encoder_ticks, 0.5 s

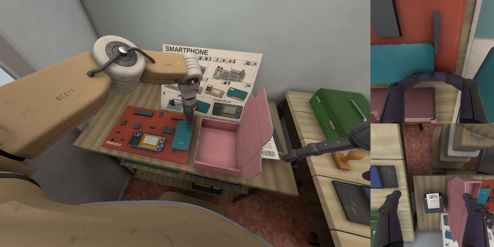R joints 147 39 -107 138 -70 43 100, 254 -241 276, 0 0 -100, 0 100 0, 126, tips 0 -74 146, 0 74 147. L joints 92 -7 -125 48 -59 25 -25, 484 91 13, 0 -7 -100, 100 5 -1, 2, tips 0 10 130, 0 -9 130. Torso joints 484. Base. Camera 94 17 544, 57 15 -80, 25 -97 0
3725,2491,834,3614,1249,2539,3184,126,0,-74,146,0,74,147,3099,1970,627,2592,1377,2338,1760,2,0,10,130,0,-9,130,484,0,0,2048

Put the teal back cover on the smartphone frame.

3725,2492,834,3614,1249,2539,3184,126,0,-74,146,0,74,147,3159,1995,665,2654,1335,2340,1775,0,0,5,127,0,-4,128,484,0,0,2048
